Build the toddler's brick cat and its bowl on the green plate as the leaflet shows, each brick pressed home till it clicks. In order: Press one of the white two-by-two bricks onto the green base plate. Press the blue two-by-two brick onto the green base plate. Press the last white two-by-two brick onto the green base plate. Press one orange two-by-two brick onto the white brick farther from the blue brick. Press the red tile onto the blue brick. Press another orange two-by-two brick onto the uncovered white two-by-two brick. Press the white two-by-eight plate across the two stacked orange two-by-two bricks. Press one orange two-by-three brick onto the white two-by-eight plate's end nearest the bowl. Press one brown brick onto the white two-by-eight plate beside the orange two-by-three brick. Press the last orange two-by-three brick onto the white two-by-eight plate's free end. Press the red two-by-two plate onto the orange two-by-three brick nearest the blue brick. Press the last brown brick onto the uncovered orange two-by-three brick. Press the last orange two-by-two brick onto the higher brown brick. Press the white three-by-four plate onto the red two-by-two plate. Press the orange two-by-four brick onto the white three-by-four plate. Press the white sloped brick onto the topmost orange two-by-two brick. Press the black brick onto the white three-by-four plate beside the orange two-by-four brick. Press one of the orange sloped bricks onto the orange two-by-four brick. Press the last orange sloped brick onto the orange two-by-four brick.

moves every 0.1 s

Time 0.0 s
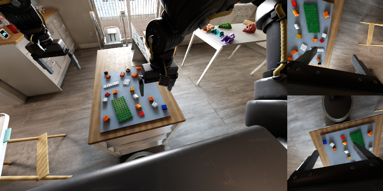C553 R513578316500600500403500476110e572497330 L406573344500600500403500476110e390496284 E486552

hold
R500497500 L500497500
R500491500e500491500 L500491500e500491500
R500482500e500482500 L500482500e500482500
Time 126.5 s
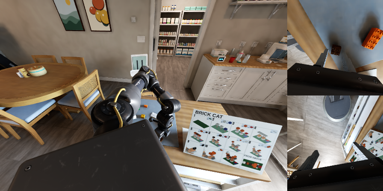C539 R585583230500600500461500592110e609502173 L529662334500600500573500569044e501568382 E567539

L501511502
L500513502
L500511501
L500510500
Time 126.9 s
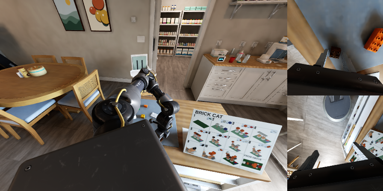C539 R585583230500600500461500592110e609502173 L530667334500600500573500569044e501571381 E567539

L500509500
L500505499
hold
L500500500
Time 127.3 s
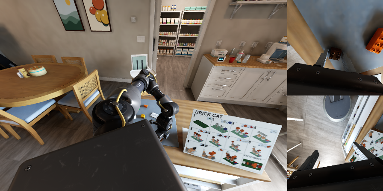C539 R585583230500600500461500592110e609502173 L529669334500600500573500569044e501573381 E567539

L500500500500500499460
L500500500500500499460
L500500500500500500460
L500500500500500500463
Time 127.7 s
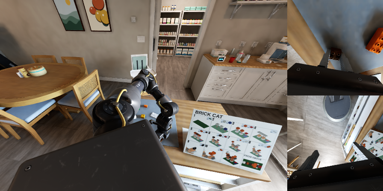C539 R585583230500600500461500592110e609502173 L530669334500600500573500569031e501573381 E567539

hold
hold
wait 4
L495496505
L490492511500499500500
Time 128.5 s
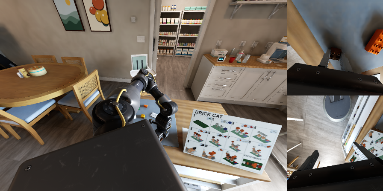C539 R585583230500600500461500592110e609502173 L528668336500600500573500569030e499573382 E567539

L482490518500496500500
L474490525500494500500
L468489532500491500500
L465488537500488500500
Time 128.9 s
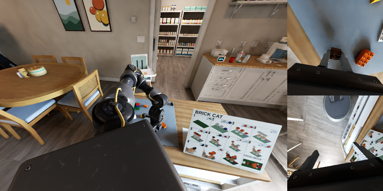C539 R585583230500600500461500592110e609502173 L517663347501600500565500576030e481567385 E567539

L463488537500487500500
L462488538500487501500
L463488537500487501500
L464488537501487500500
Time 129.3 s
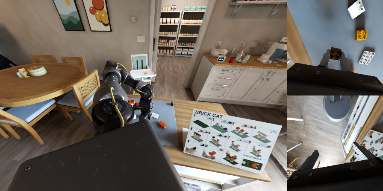C539 R585583230500600500461500592110e609502173 L502658363500600499549501587030e455560382 E567539

L464489538501488500500
L463489538500488500500e453491480
L463489538500487500500e458494479
L463489537501487500500e464495482
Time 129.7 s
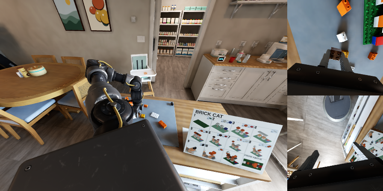C539 R585582230500600500461500592110e609501173 L486653379501600500533500595030e434555374 E567539

L463488538501487500500e470496483
L464489537500487501500e477497486
L464490538500487501500e481497489
L463490538500487500500e486497489
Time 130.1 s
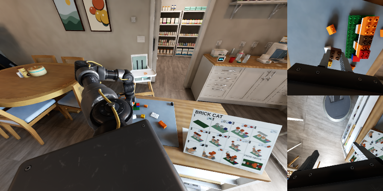C539 R585583230500600500461500592110e609502173 L471649394500600499515501599030e424554368 E567539

L463490538501488500500
L463491538501488500500e496491496
L465493534501489501500e501489500
L469495532501490501500e502494502
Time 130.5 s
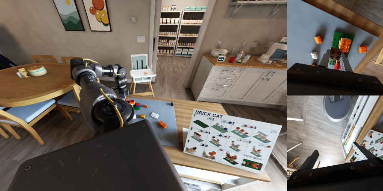C539 R585583230500600500461500592110e609502173 L456645410501600500498500600030e421551366 E567539

L478499525500494501500
L484503517
L492506509
L497506503501500500500
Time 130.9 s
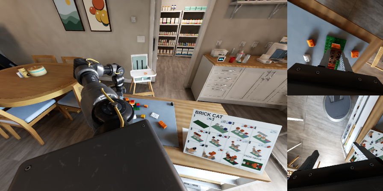C539 R585583230500600500461500592110e609502173 L450647416500600500494500600030e424552367 E567539

L500504499
L500502499
hold
L501501500
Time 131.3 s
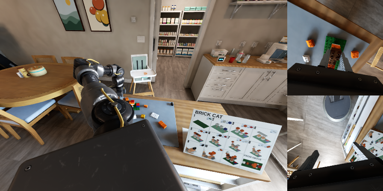C539 R585583230500600500461500592110e609502174 L450648416500600500494500600030e424552368 E567539

hold
hold
L500501499
L500503499
L500504500
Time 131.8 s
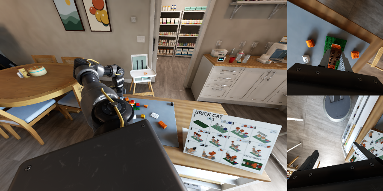C539 R585583230500600500461500592110e609502174 L450649416500600500494500600030e424552368 E567539

L500504500
L500504500
L500504500
L500505500
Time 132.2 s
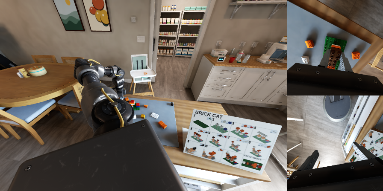C539 R585583230500600500461500592110e609502174 L450650416500600500494500600030e424552368 E567539

L500507500
L500509500
L500511500
hold
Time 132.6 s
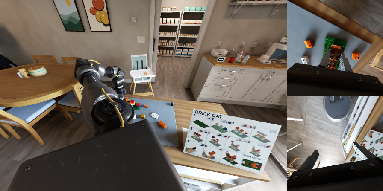C539 R585583230500600500461500592110e609502174 L450651417500600501494499600031e425553369 E567539

hold
hold
L500504500
L500500500499500500513
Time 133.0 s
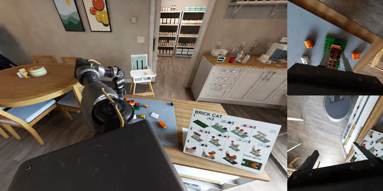C539 R585583230500600500461500592110e609502174 L450651416500600501494499600030e424552369 E567539

L500499500
hold
hold
hold
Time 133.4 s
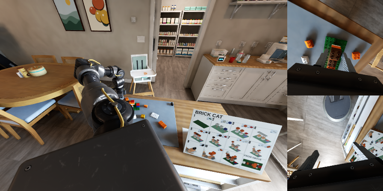C539 R585583230500600500461500592110e609502174 L450651416500600500494500600043e424552368 E567539

hold
hold
L500494501
L500485501
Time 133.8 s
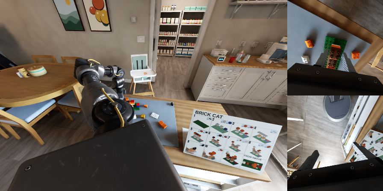C539 R585583230500600500461500592110e609502173 L450649416500600500494500600043e424552368 E567539

L500474502500499500500
L501469506500498500500
L505478519500493500500e514492509
L509493532500488500500e530498519
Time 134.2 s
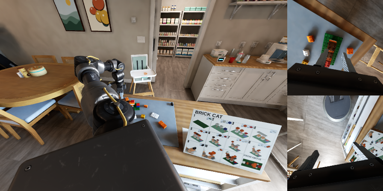C539 R585583230500600500461500592110e609502174 L451639422501600500486500599043e426549369 E567539

L512511539500485500500
L512523540500484500500
L510528536500485501500
L507530531500487501500
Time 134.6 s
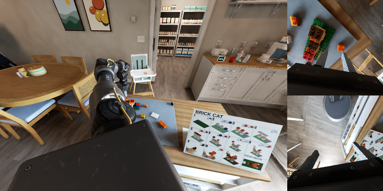C539 R585582230500600500461500592110e609501173 L455648437500600499465501594043e444556379 E567539

L506529525501490500500e554531515
L505529519501493500500e552533509
L504524513
L501518506
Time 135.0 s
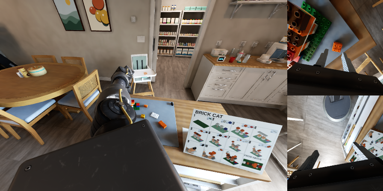C539 R585583230500600500461500592110e609502173 L457659444501600499457501591043e465570383 E567539

L499510503
hold
hold
L500499500
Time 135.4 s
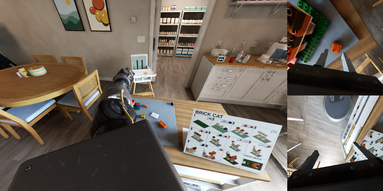C539 R585582230500600500461500592110e609502173 L457661444500600500458500591043e468573383 E567539

hold
hold
L499504500
L498510500
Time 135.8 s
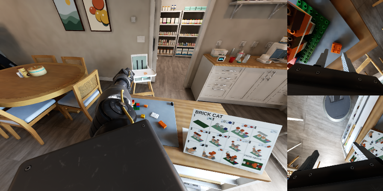C539 R585583230500600500461500592110e609502173 L457662444501600500458500591043e468573383 E567539

L498513500
L499512500
L500510500
L500509500
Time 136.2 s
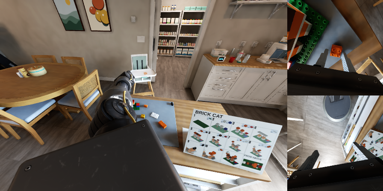C539 R585583230500600500461500592110e609502173 L456667444500600500458500591043e469578382 E567539

L500506500
L500503500
hold
L500500500500500500460
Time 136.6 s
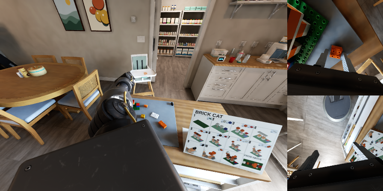C539 R585583230500600500461500592110e609502173 L456668444500600500458500591043e470580382 E567539

L500499500500499500460
L500499500500500500460
L500500500500500500460
hold
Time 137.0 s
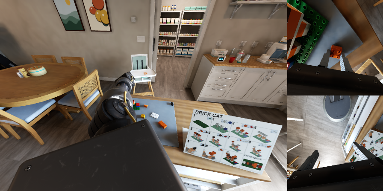C539 R585583230500600500461500592110e609502173 L456668444500600500457500590031e470580382 E567539

hold
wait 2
L500492500
L500482499
L498470496
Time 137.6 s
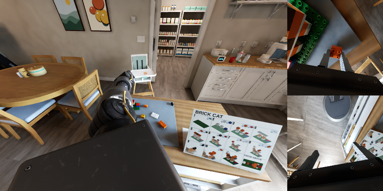C539 R585583230500600500461500592110e609502173 L456665444500600500457500590030e469577382 E567539

L497463491500501500500
L495463483500505500500
L493465478500509500500
L491467474500511500500
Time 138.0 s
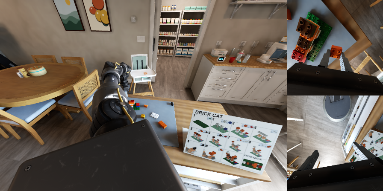C539 R585583230500600500461500592110e609502173 L454650439500600501463499593030e450559381 E567539

L490469466500514500500
L489473459499516500500
L488480457499517499500
L488489462499515499500
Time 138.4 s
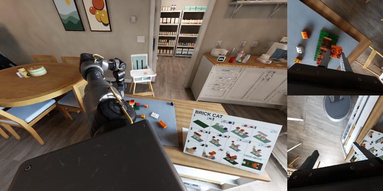C539 R585583230500600500461500592110e609502173 L450639423500600501485499599030e428546370 E567539

L491502473499509500500
L495512485499504500500
L499513494
L501509499
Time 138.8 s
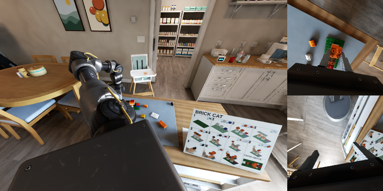C539 R585583230500600500461500592110e609502173 L447642416500600500493500600030e423544366 E567539

L500505500
hold
L499500499
hold
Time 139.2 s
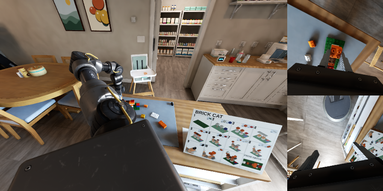C539 R585583230500600500461500592110e609502173 L447643416500600500493500600030e424544367 E567539

hold
L501502500
L501504500
L501505500
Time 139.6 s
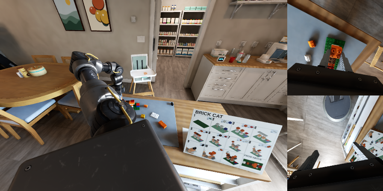C539 R585583230500600500461500592110e609502173 L448644416500600500493500600030e424544367 E567539

L500504500
L500503500
L500504500
L500505500
